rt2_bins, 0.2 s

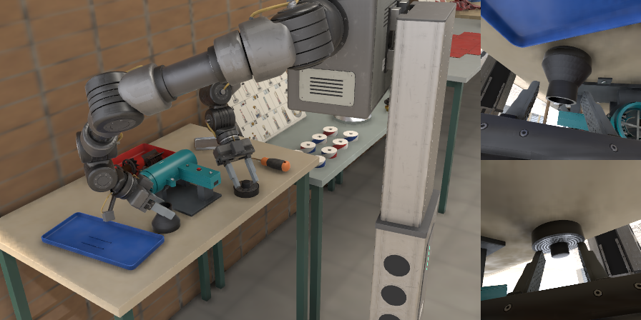R 353 -52 35, -58 41 -70, -58 -82 0, 50. L 472 197 56, -41 -57 -71, 82 -58 -1, 64. Base. Camera -276 1201 791, 41 -80 -44, -90 -44 -4

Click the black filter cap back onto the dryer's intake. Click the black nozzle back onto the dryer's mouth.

0 128 128 128 128 128 128 139 128 128 128 128 128 128 107 128 128 128
